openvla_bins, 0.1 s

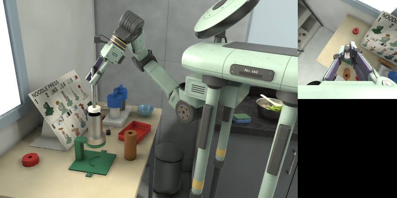R -203 -73 878, -58 81 10, -35 -36 86, 13. Base. Camera 644, 4 -93 -37

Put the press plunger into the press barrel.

128 131 129 128 128 128 14 128 128 128
